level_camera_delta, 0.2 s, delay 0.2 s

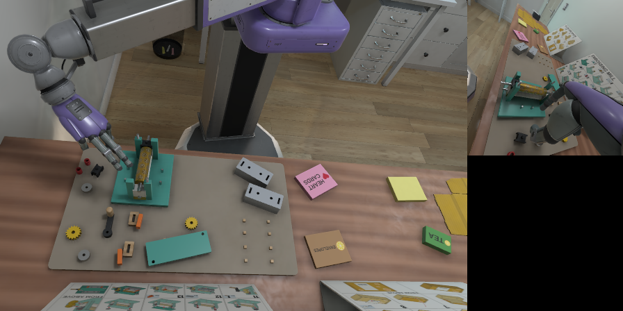R -205 632 446, 1 100 -1, 85 -1 -52, 72, tips 20 21 123, 21 67 123, 4 150 97, -17 141 93, -17 29 64. Base. Camera 766, 14 81 58, 98 -18 0

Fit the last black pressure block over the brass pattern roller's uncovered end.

R471557481502471501501t500500500i500500500m500500500r500500500l500500500 B500500500
